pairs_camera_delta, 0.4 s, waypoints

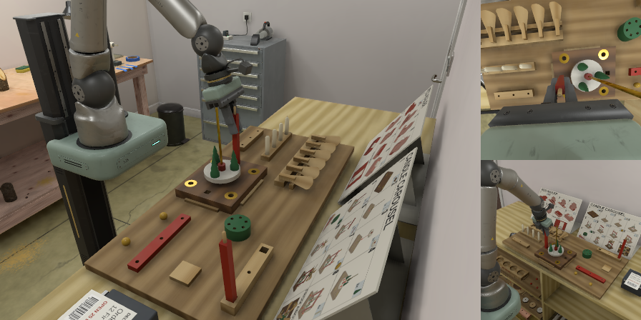R -13 -84 929, 29 89 34, -49 45 -75, 13. Base. Camera 1381, -1 -88 -48

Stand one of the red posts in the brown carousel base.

position x=+0 y=+11 z=+7 rotation rx=+0.0 ry=-0.1 rz=+0.2 grip=-13 | base forward=+0 left=+0 turn_left=+0.0
